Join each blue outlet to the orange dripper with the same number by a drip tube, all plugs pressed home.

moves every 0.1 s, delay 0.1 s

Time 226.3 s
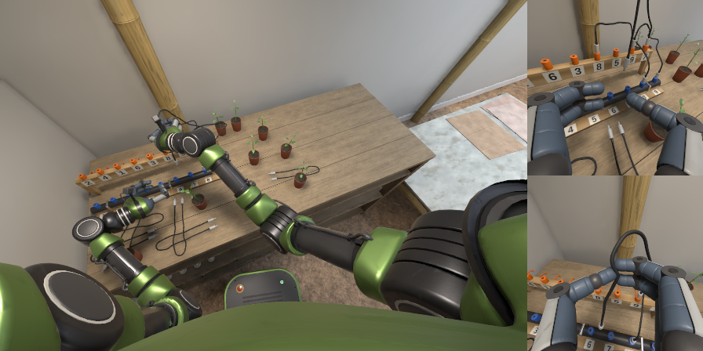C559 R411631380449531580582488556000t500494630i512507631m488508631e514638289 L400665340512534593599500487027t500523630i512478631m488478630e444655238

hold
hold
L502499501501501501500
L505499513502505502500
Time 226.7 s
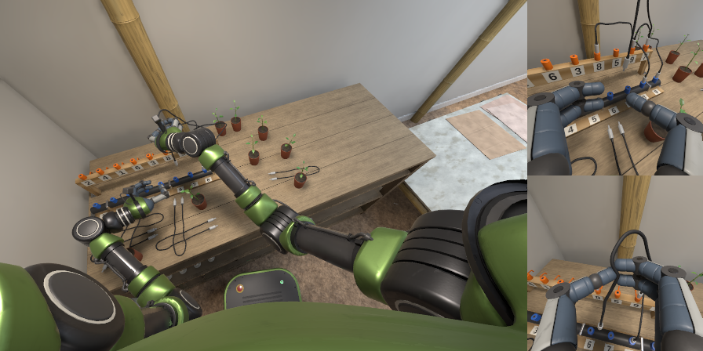C559 R411631380449531580582488556000t500494630i512507631m488508631e514638289 L400665340512534593599500487027t500523630i512478631m488478630e444655238

L509500527502510503500
L512502537503514504500
L513504539503515505500
L513505537503513504500
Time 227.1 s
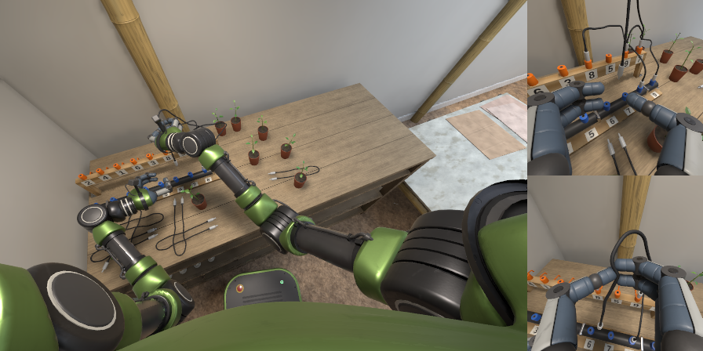C559 R411631380449531580582488556000t500494630i512507631m488508631e514638289 L403666350522532592597504475027t500523630i512478631m488478630e438655243

L513505532502511503500
L511504524
L509502517501503501500
L505501509
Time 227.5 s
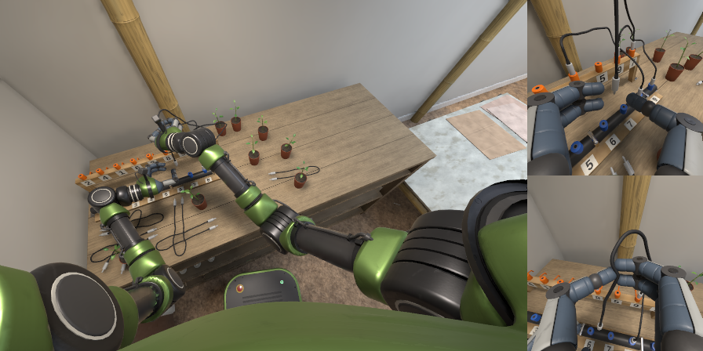C560 R411631380449531580582488556000t500494630i512507631m488508631e514638288 L407668361532531590593508464027t500523630i512478631m488478630e431653252

L503500503500500501500
hold
hold
hold
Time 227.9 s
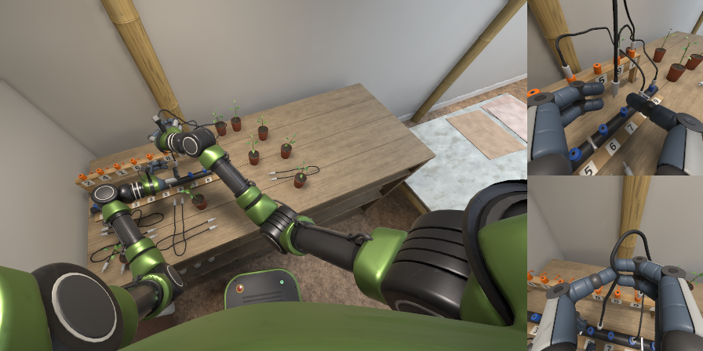C560 R411631380449531580582488556000t500494630i512507631m488508631e514638289 L408668362532531590593509464027t500523630i512478631m488478630e430653253

L504501509
L507503518
L508504522
L508504518500500499500
L505502510
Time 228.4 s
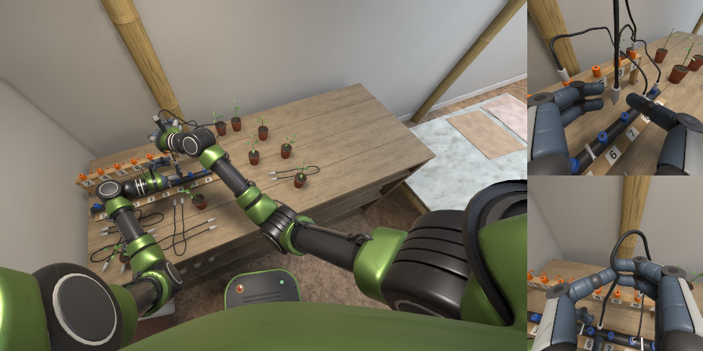C559 R411631380449531580582488556000t500494630i512507631m488508631e514638289 L409669367532531590593509464027t500523630i512478631m488478630e429652256

hold
hold
L501499499
hold
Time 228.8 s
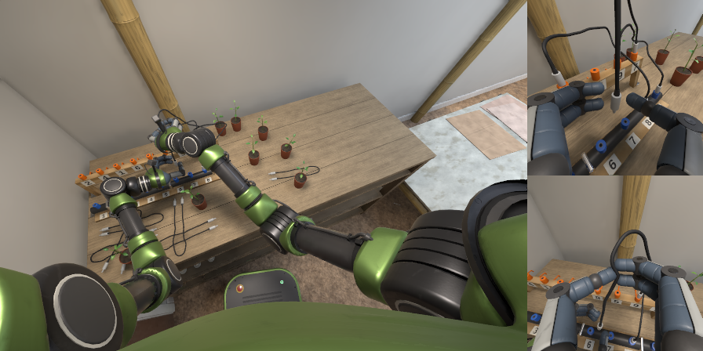C560 R411631380449531580582488556000t500494630i512507631m488508631e514638288 L410670370532530590593508464027t500523630i512478631m488478630e429652257

Lt500496500i500505500m500504500
L501499499499500500500t500495500m500505500
Lt500495500i500505500
L502498498t500495500i500505500m500505500
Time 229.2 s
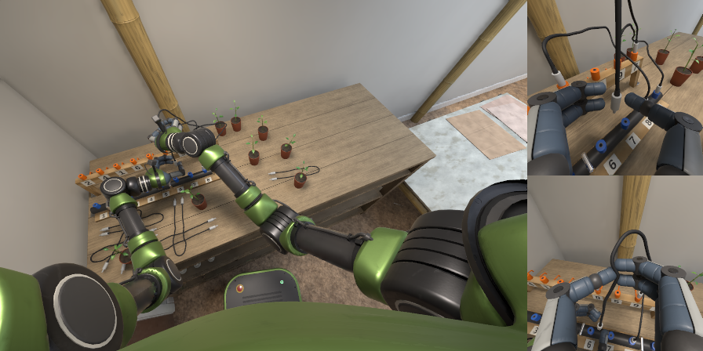C560 R411631380449531580582488556000t500494630i512507631m488508631e514638289 L410670370532531590593508464021t500520630i512481631m488481630e429652258

Lt500495500i500505500m500505500
Lt500495500i500505500m500505500
Lt500496500i500505500m500505500
Lt500498499i500502499m500501499
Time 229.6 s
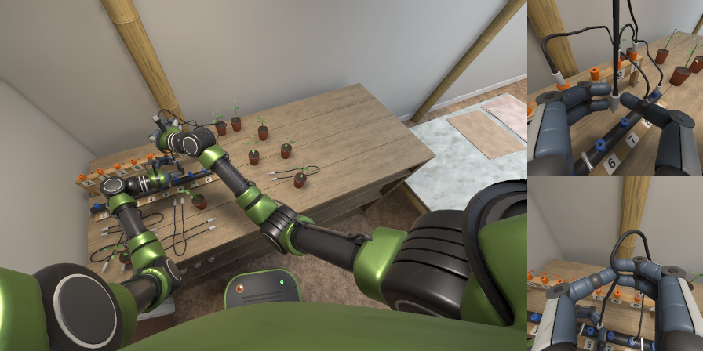C560 R411631380449531580582488556000t500494630i512507631m488508631e514638289 L410670370532531589593507464010t500514630i512487631m488487631e429652258

Lt500496497i500502498m500502498
Lt500494495i500504497m500504497
Ri500496498 Lt500492495i500506497m500506497
Rt500501498i500500499m500500499 L501499499t500490494i500508496m500509496
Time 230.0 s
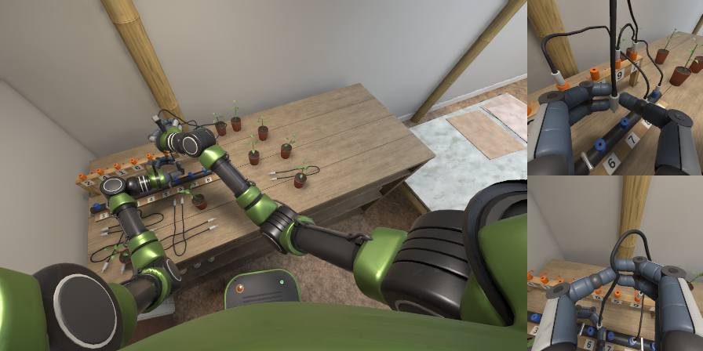C560 R411631380449531580582488556000t500494630i512507631m488508631e514638289 L410670370532531589593507464007t500512628i512489630m488487630e429652257

Rt500491499i500508499m500508499 Lt500490494i500508496
Rt500484499i500513499m500513499 Lt500490494i500508496
Rt500484500i500513500m500513500
Rt500491500i500508500m500508500 L501499499
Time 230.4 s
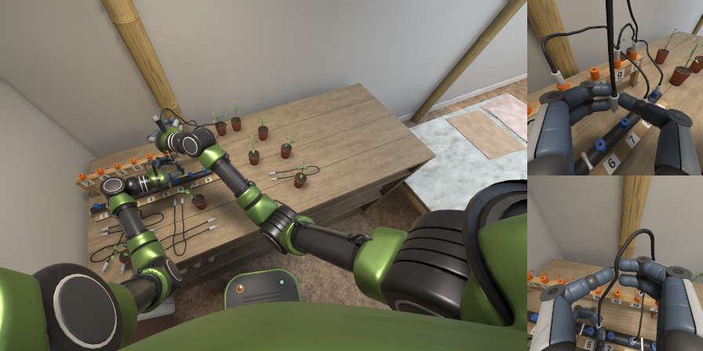C560 R411631380449531580582488556010t500486629i512514630m488514630e514638289 L410670370532531589593507464005t500511628i512490630m488488630e429652257

hold
hold
hold
hold
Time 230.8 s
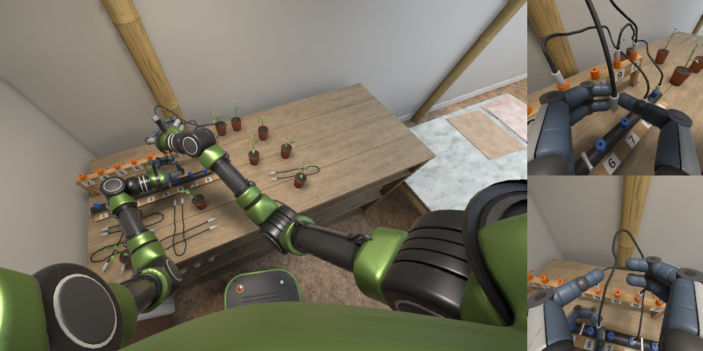C560 R411631380449531580582488556027t500478629i512522630m488521630e514638289 L410670370532531589593507464005t500511628i512490630m488488630e429652258

R503498497
R508494489
R515488479
R524483470 L503496499501501500500
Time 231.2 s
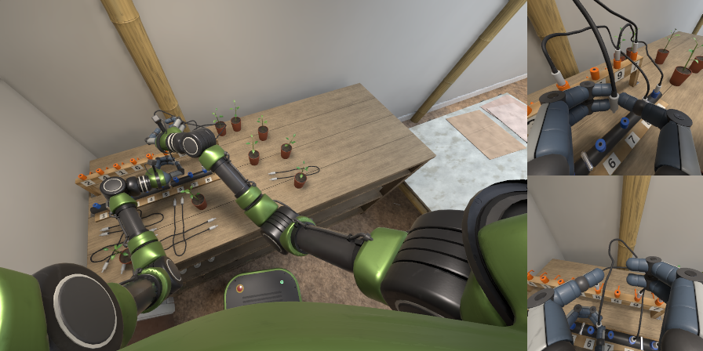C560 R411631379449531580582488556027t500477629i512522630m488522630e514639288 L410670370532531589593507464005t500511628i512490630m488488630e429652257

R532481467 L506492500502504499500
R538485473 L512485502504509498500
R541491484 L517481503505513497500
R538496493 L518482504506514496500
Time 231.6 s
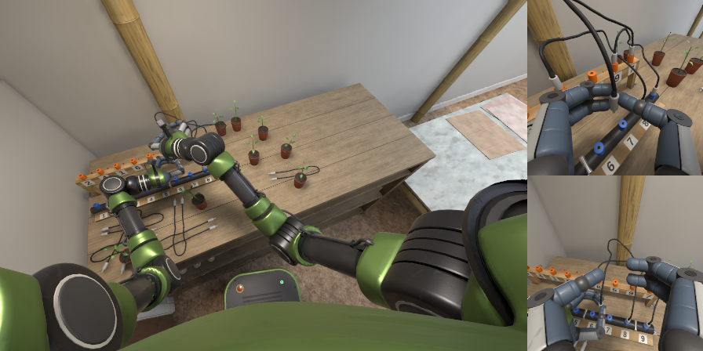C559 R421625369449531580582488557027t500477629i512522630m488522630e521644282 L412668370537529588591507460005t500511628i512490630m488488630e428651259

R531498497 L515492503505512496500
R519499499 L510515502504508497500
R509499499 L505537500502504499500
L502548499
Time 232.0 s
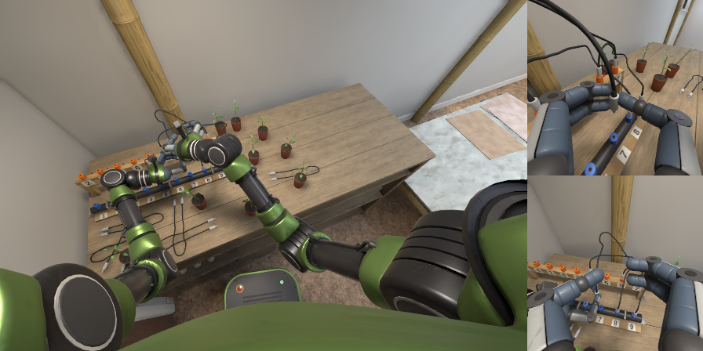C560 R432624367449531580582488557027t500477629i512522630m488522630e527648278 L417665371550522584585506447005t500511628i512490630m488488630e425650264

L501547498
L501539498
L501529499
L501517499
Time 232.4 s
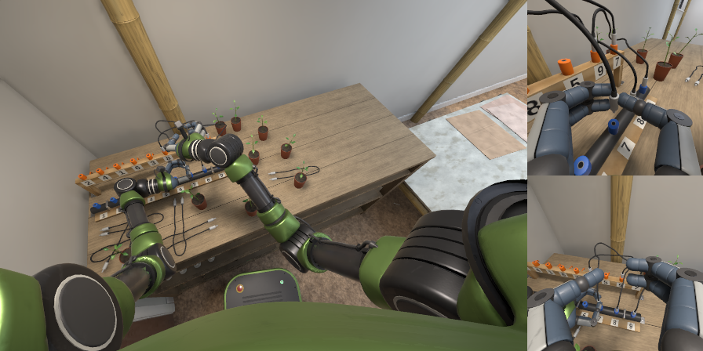C560 R432624367449531580582488556027t500477629i512522630m488522630e528648278 L418682371552521583584506446005t500511628i512490630m488488630e423649266

hold
hold
hold
hold
L502501499499500501500
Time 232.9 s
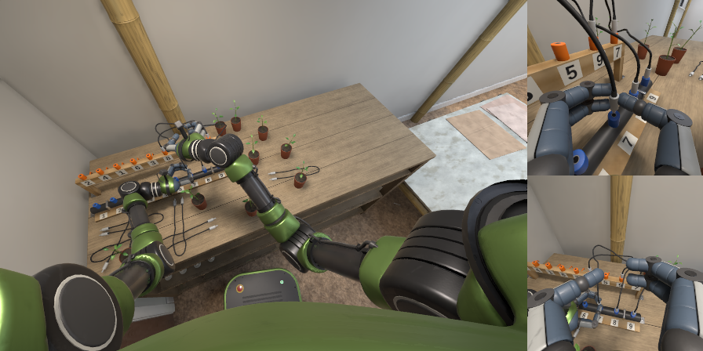C560 R432624367449531580582488556027t500477629i512522630m488522630e527648278 L418686371551521583584506446005t500511628i512490630m488488630e423648267

L502503499
L502504499
L501505499
L501505499
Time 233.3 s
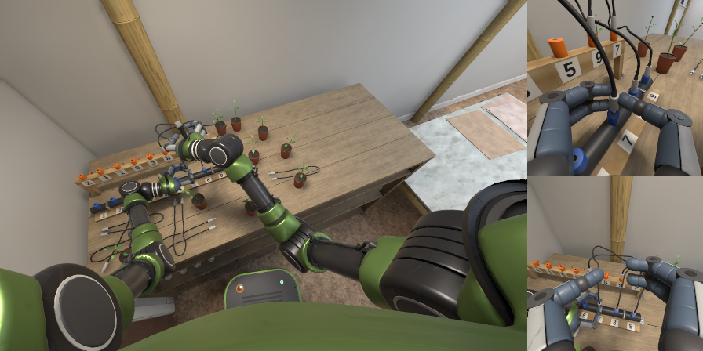C560 R432624367449531580582488556027t500477629i512522630m488522630e527648278 L418688371551522583584506446005t500511628i512490630m488488630e423648267

L501505499
hold
hold
hold
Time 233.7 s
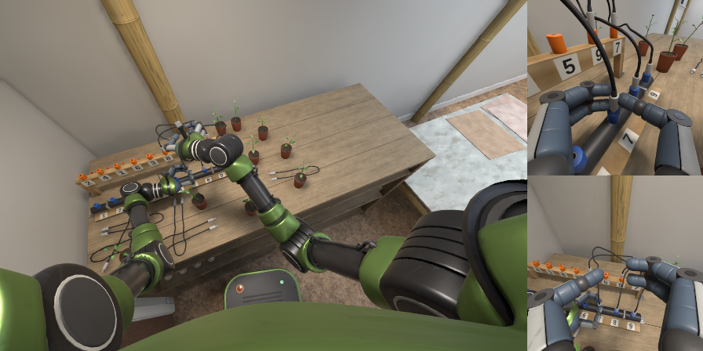C559 R432624367449531580582488556027t500477629i512522630m488522630e527648278 L418689371551522583584507446005t500511628i512490630m488488630e422648268

L501502499499500500500
hold
L502502499t500490494i500509496m500509496
L502505499t500489493m500510495
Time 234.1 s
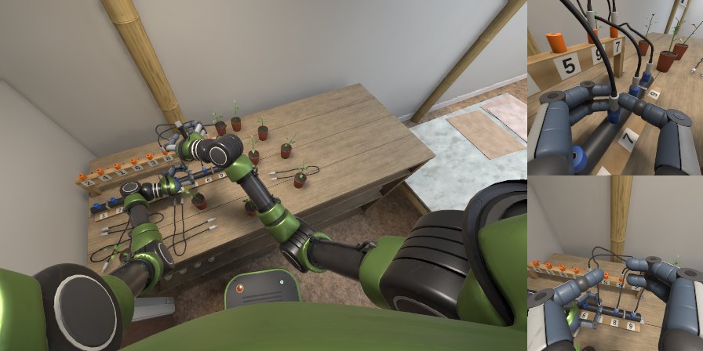C559 R432624367449531580582488556027t500477629i512522630m488522630e527648278 L418689372551522583584506446005t500511628i512490630m488488630e422648268

L502508499i500509495
L502509499499501500500
L502510499
L503511499
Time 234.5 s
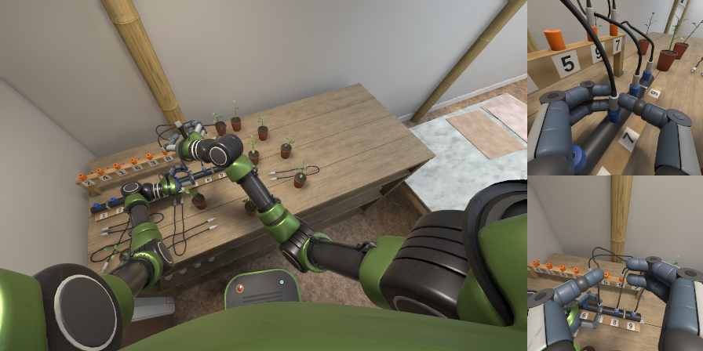C559 R432624367449531580582488556027t500477629i512522630m488522630e527648279 L418690372552523583584507446005t500510627i512490630m488488630e421647269

L504513499
L503513498
L502511497
hold
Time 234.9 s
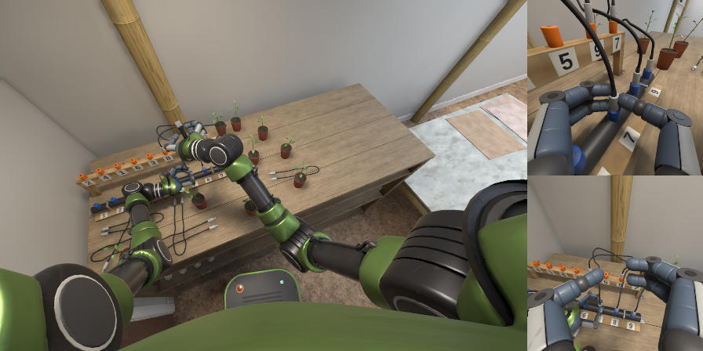C559 R432624368449531580582488556027t500477629i512522630m488522630e527648279 L418691373552522582583507445005t500510627i512489630m488488629e420647271

L502511498498499499500
hold
hold
L503511498498500499500
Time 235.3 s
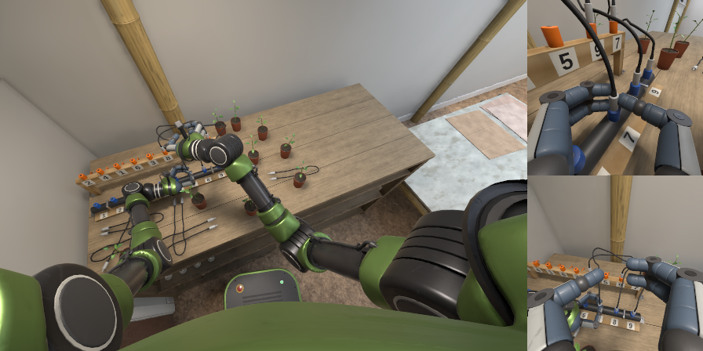C559 R432624368449531580582488556027t500477629i512522630m488522630e527648280 L417691373551523583584507446005t500510627i512489630m488488629e420647271

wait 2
L502506498
L501502498499500499500
L501499498500500500500
L501496498
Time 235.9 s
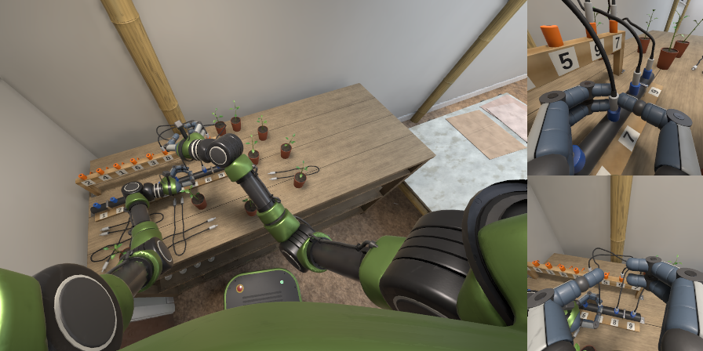C559 R432624368449531580582488556027t500477629i512522630m488522630e527648279 L418691372552523582584506446005t500510627i512490630m488488629e421647270

L501496498
hold
L501496498501500499500
hold
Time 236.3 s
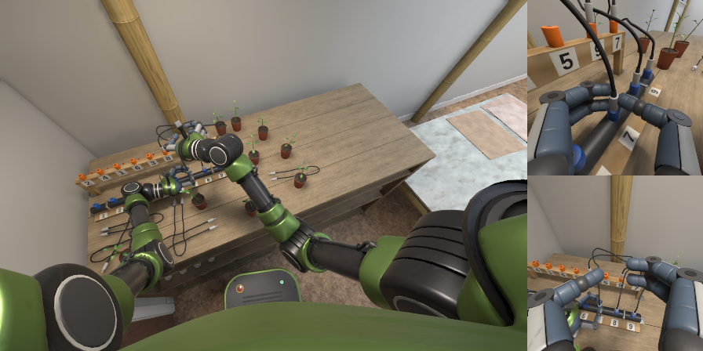C560 R432624367449531580582488556027t500477629i512522630m488522630e528648278 L418691371552523582584507446005t500510627i512490630m488488630e422647268

L501497499
L501497499
R502499498t500503500i500496500m500496500
Rt500503499i500498500m500498500 Lt500495497i500504497m500506497
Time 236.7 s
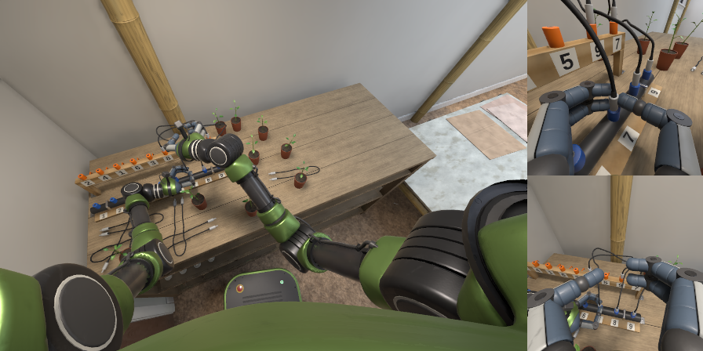C560 R432624367449531580582488556027t500478629i512522630m488521630e528648278 L418691371552522583584506446005t500510627i512490630m488488630e422647268

Rt500503500i500497500m500497500 Lt500504500i500496499m500497499
Rt500504498i500498499m500498499 Lt500511502i500490500m500492500
Rt500508496i500494498m500494498 Lt500512502i500489501m500491501
Rt500500501i500499501m500500501
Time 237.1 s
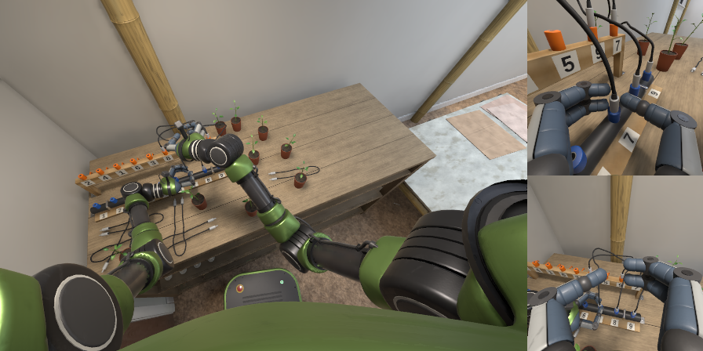C560 R432624367449531580582488556019t500482628i512518630m488518630e528648278 L418690371552522583584506446017t500517628i512484630m488483630e422647268

Ri500501501m500501501 Lt500504501i500496501
Lt500501500i500499500m500499500
hold
Rt500499500
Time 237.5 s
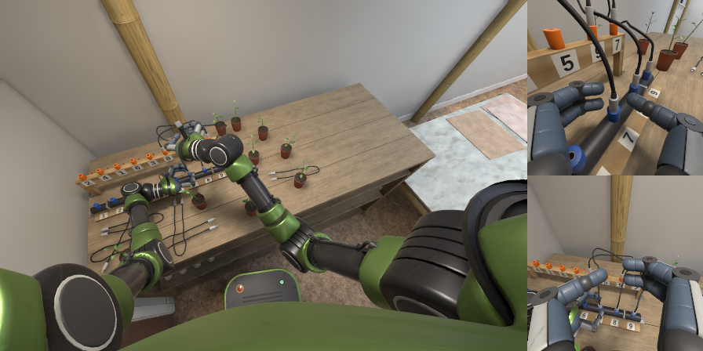C560 R432624367449531580582488556019t500482630i512518630m488518630e528648278 L418690371552522583584506446028t500523629i512478631m488478631e422647268

L501497498
L500486496
L498471494
L495451490
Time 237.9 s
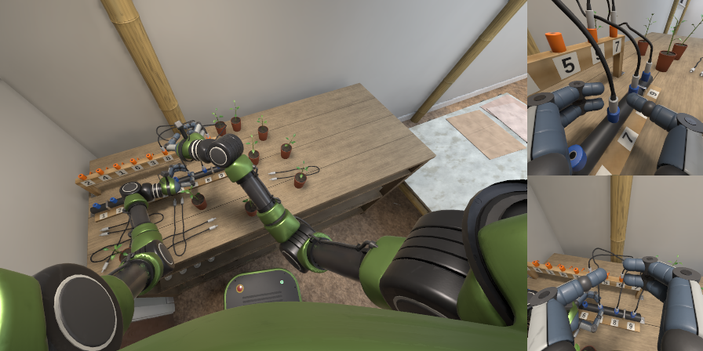C560 R432624367449531580582488556020t500481629i512518630m488518630e528648278 L418688371552523583584506446027t500523629i512478630m488479631e422648268

R501498498 L493436488
R500495496500499501500 L492425492500499501500
R497492493501498501500 L493421500499498501500
R495487489502498502500 L494422517498497502500
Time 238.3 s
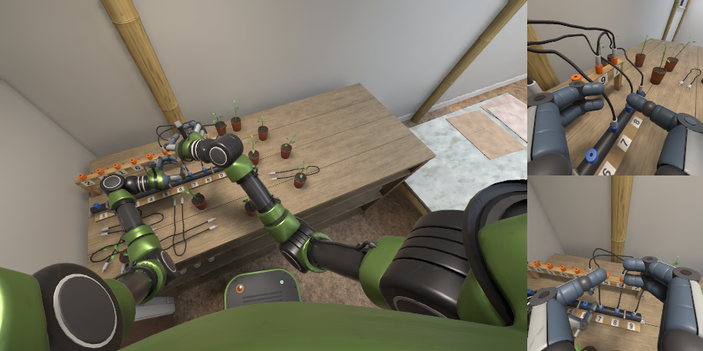C559 R432623366449531580581488557020t500481629i512518630m488518630e527648278 L415666368551524583584507447027t500523629i512478630m488479631e424650263

R493484487502497503500 L496426532497496502500
R495487488 L499428541498496501500
R499493491 L502428542498496501500
R504501496 L506425538
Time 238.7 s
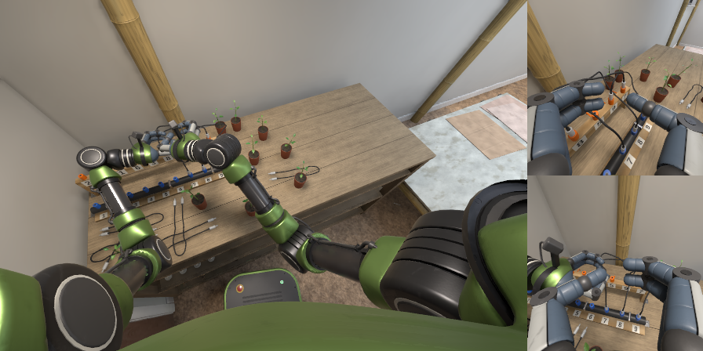C559 R430619363445528579580489559020t500481629i512518630m488518630e527648278 L413640379546528584587507450027t500523629i512478630m488479631e421646270

R506505499500501499500 L513424534499499500500
R507508503499501499500 L522425530500501499500
R507509505499502498500 L531429526499504498500
R506509507 L538437522498506498500
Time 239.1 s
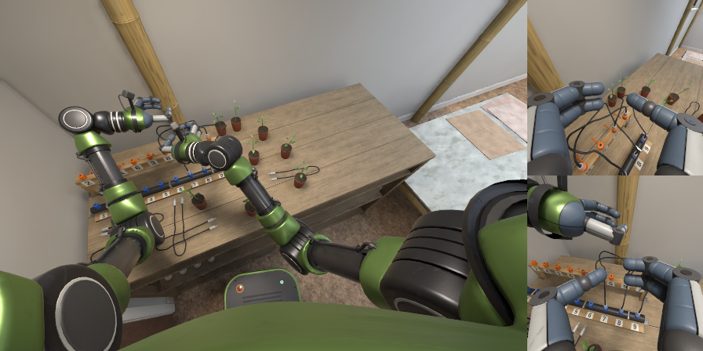C560 R431621363446529579580489558020t500481629i512518630m488518630e528648277 L418614391546529584587506451027t500523629i512478630m488479631e416638285

R505507507499501499500 L542446518498507498500
R503505506499501499500 L541457513498507498500
R502503505 L538465508498507498500
R502501504500501499500 L531473505499506499500
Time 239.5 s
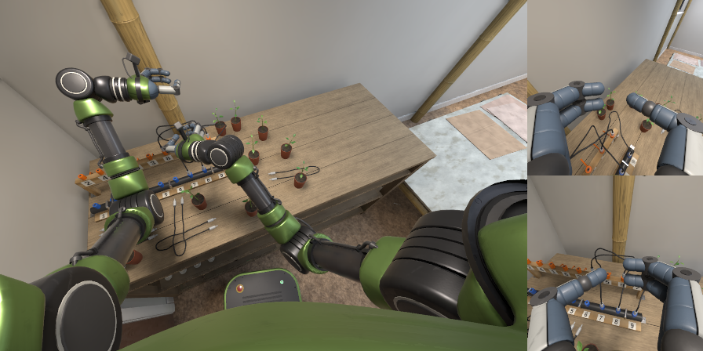C560 R432624365448531580581488557020t500481629i512518630m488518630e528648277 L432596398553530579583502444027t500523629i512478630m488479631e416628297

R502500503 L525480503499505499500
L515489501
L508495500
hold
